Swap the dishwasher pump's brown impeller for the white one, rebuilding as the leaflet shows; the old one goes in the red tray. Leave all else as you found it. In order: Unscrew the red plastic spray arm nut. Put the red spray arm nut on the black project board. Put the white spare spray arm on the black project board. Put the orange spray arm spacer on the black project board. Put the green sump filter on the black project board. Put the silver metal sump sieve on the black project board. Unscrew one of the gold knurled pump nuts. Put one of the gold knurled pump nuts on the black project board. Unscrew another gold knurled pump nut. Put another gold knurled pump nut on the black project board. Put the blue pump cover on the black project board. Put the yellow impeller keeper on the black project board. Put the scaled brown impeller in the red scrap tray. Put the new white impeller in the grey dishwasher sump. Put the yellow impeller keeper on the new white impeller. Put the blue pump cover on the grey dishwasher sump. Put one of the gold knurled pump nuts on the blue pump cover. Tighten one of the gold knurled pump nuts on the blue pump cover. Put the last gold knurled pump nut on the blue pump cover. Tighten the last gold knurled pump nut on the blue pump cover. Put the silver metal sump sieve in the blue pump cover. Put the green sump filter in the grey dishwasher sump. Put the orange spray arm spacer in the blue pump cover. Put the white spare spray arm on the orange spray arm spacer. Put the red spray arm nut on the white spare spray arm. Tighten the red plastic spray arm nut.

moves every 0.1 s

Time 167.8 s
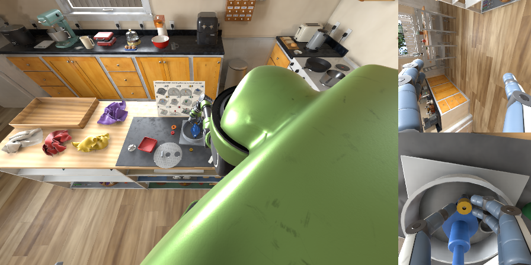C556 R492718418501600499600499507024t500478645i512519646m488519647e516647335 L362669206418557509557582494126t500575645i512426647m488426647e475660193 E446556

R499498499501576501500
R499498499501572501500
R499498499502552501500m500501500
Rt500499500i500501500m500501500
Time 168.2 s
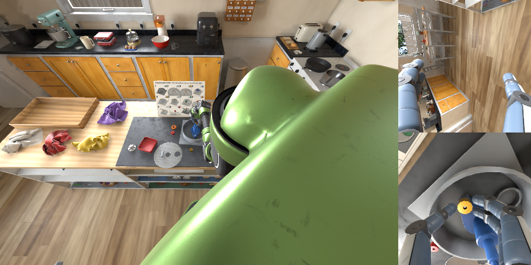C556 R492718418500600499575499434026t500478645i512521647m488521647e516654322 L362669206418557509557582494126t500575645i512426647m488426647e475660193 E446556

R500499500
hold
hold
hold
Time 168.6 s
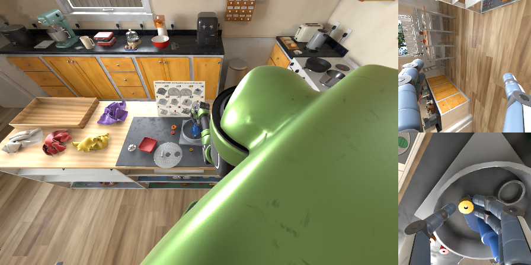C556 R491718419500600500569500427027t500477645i512522647m488522647e516655320 L362669206418557509557582494126t500575645i512426647m488426647e475660193 E446556

Rt500504500i500495500m500495500
R500499498500498500500
R500499498500497500500t500504500i500495500m500495500
R500499499500495500500t500504500i500495500m500495500
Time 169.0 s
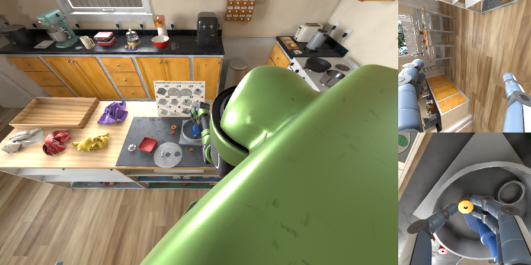C556 R491718419500600500570500429019t500481645i512518647m488517647e516655320 L362669206418557509557582494126t500575645i512426647m488426647e475660193 E446556

R500499499500495500500t500501500i500499500m500499500
R500499499500492500500t500503499i500497499m500497499
R500499499500474500500t500507497i500494497m500494497
R500499499500453500500t500509496i500492497m500492497
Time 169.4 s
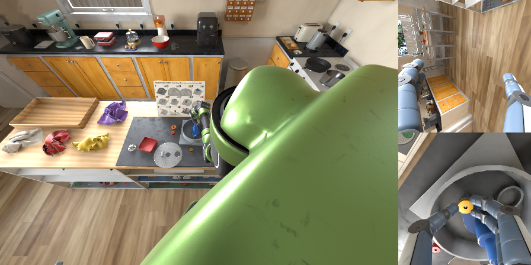C556 R491718418500600500581500442016t500482645i512516646m488515646e516654322 L362669206418557509557582494126t500575645i512426647m488426647e475660193 E446556

R500499498500437500500
R500498498500429500500i500493498
R501498498500427501500
R501498498499426501500
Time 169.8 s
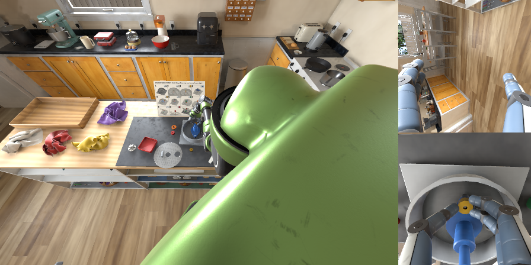C556 R491718418501600501599499516015t500482644i512515646m488515646e516648334 L362669206418557509557582494126t500575645i512426647m488426647e475660193 E446556

R501498498499426501500
R500498498499429501500
R500498498499449501500
R500498498498471500500
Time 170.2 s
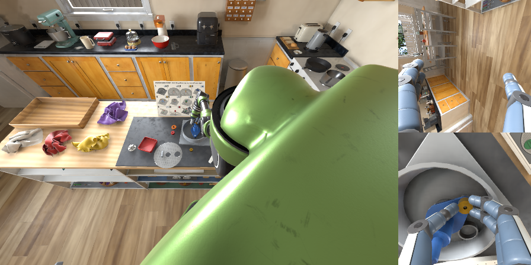C556 R492718418499600501564500577015t500482644i512515646m488514646e513636348 L362669206418557509557582494126t500575645i512426647m488426647e475660193 E446556

R500498498499489500500
hold
hold
hold
R500498498500502500500t500504499i500497499m500497499
